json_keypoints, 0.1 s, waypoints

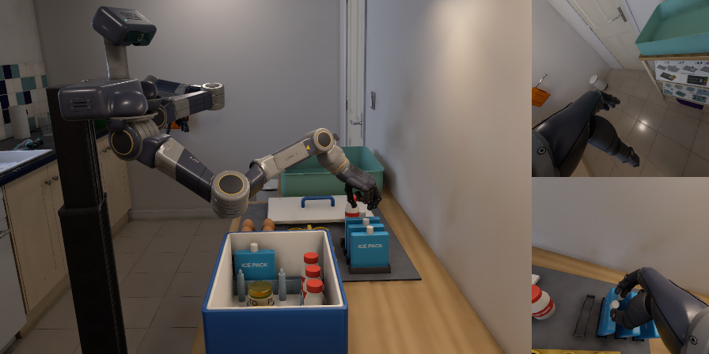R 697 -215 163, 12 23 -97, 90 -44 0, 28, tips 15 25 124, 23 68 126, 7 69 125, -10 40 67, -21 39 60. L 162 629 273, 0 0 -100, -71 -71 0, 96, tips 15 12 123, 21 -106 124, 4 -106 125, -13 -107 122, -28 -104 102. Base. Camera 236 -1447 612, 14 95 -27, 99 -16 -4
{"right": {"points": [682.7, -243.1, 278.9, 675.1, -204.6, 163.0, 718.7, -225.7, 163.2], "thumb": [14.8, 25.1, 124.4], "index": [23.2, 68.3, 125.6], "middle": [6.6, 68.7, 124.9], "ring": [-9.9, 40.3, 66.5], "little": [-21.2, 39.2, 59.6]}, "left": {"points": [161.8, 629.0, 392.6, 120.9, 587.5, 272.7, 202.9, 669.6, 272.5], "thumb": [15.1, 12.0, 123.1], "index": [21.1, -105.7, 124.2], "middle": [4.0, -106.2, 125.3], "ring": [-12.5, -106.9, 121.6], "little": [-28.1, -104.4, 102.2]}, "base": [0.0, 0.0, 0.000]}

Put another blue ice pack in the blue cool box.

{"right": {"points": [682.9, -244.0, 278.9, 674.8, -206.1, 162.8, 718.3, -226.6, 163.0], "thumb": [14.7, 24.9, 124.4], "index": [23.2, 67.8, 125.1], "middle": [6.7, 68.6, 125.7], "ring": [-9.8, 40.4, 65.6], "little": [-21.2, 39.4, 59.0]}, "left": {"points": [162.0, 628.5, 392.5, 120.8, 588.0, 272.4, 203.3, 669.5, 272.6]}, "base": [-0.1, -0.7, 0.000]}
